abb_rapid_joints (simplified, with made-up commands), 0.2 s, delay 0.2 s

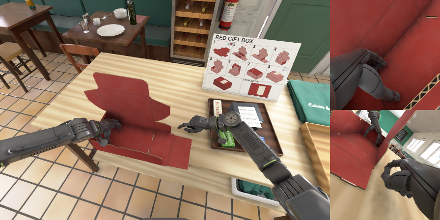R joints 23 29 -31 75 95 -57 -71, 513 -113 793, 5 41 -91, 34 85 40, 0, tips 28 66 80, 24 92 101, 5 33 54, -8 32 49, -18 31 46. L joints 51 60 -86 103 36 -33 43, 496 234 800, 3 -1 -100, -91 41 -3, 66, tips 13 0 105, 17 -79 105, 3 -79 105, -10 -79 102, -23 -80 90. Torso joints 752. Base. Head 0 50. Camera 130 0 1417, 64 0 -77, 0 -100 0
T_ROB_R: MoveAbsJ [23.4,28.9,-31.1,74.7,95.3,-57.0,-71.3], v10, fine, tool0;
T_ROB_R: g_MoveTo 0.0;
T_ROB_R: Set_thumb [27.7,65.6,79.7];
T_ROB_R: Set_index [24.0,91.9,101.5];
T_ROB_R: Set_middle [4.8,33.3,54.2];
T_ROB_R: Set_ring [-8.3,31.8,49.5];
T_ROB_R: Set_little [-18.5,31.4,45.6];
T_ROB_L: MoveAbsJ [51.5,60.3,-85.9,103.0,35.6,-33.1,42.7], v10, fine, tool0;
T_ROB_L: g_MoveTo 66.0;
T_ROB_L: Set_thumb [12.5,0.1,104.5];
T_ROB_L: Set_index [17.3,-78.5,105.5];
T_ROB_L: Set_middle [3.3,-78.6,105.0];
T_ROB_L: Set_ring [-10.5,-79.2,102.4];
T_ROB_L: Set_little [-23.4,-80.1,89.8];
Set_torso [751.9];
Set_base [0.0,0.0,0.0];
Set_head [-0.1,50.3];

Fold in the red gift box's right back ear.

T_ROB_R: MoveAbsJ [21.0,26.7,-36.4,83.3,83.5,-48.7,-60.7], v200, fine, tool0;
T_ROB_R: Set_thumb [27.5,65.9,79.6];
T_ROB_R: Set_index [24.1,91.8,101.5];
T_ROB_R: Set_middle [4.7,33.3,54.1];
T_ROB_R: Set_ring [-8.2,31.2,50.2];
T_ROB_R: Set_little [-18.5,31.1,45.7];
T_ROB_L: MoveAbsJ [49.7,59.0,-85.8,100.5,33.7,-31.3,43.4], v50, fine, tool0;
T_ROB_L: Set_thumb [12.6,0.0,104.5];
T_ROB_L: Set_index [17.3,-78.7,105.5];
T_ROB_L: Set_middle [3.3,-78.5,105.0];
T_ROB_L: Set_ring [-10.5,-79.3,102.3];
T_ROB_L: Set_little [-23.1,-79.5,90.2];
Set_base [0.1,-0.3,0.0];
